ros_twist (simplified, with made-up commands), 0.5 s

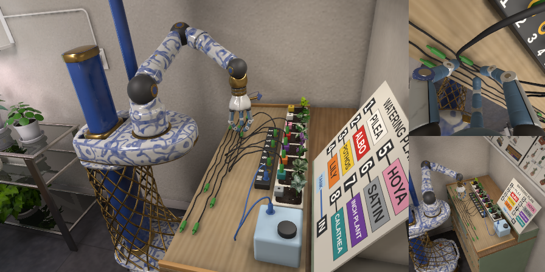R 394 145 67, 2 -4 -100, 17 -98 4, 35, tips 0 -45 147, 13 8 147, -14 8 146. Base. Camera 622 -910 661, -31 81 -50, 95 29 -11

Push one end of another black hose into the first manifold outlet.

twist: {linear: {x: -0.001, y: 0.025, z: 0.054}, angular: {x: 0.00, y: 0.00, z: -0.03}}
gripper: {position: 0.035}
thumb: {thumb_x: 0.000, thumb_y: 0.000, thumb_z: 0.000}
index: {index_x: 0.000, index_y: 0.000, index_z: 0.000}
middle: {middle_x: 0.000, middle_y: 0.000, middle_z: 0.000}
cmd_vel: {linear: {x: 0.000, y: 0.000}, angular: {z: 0.000}}
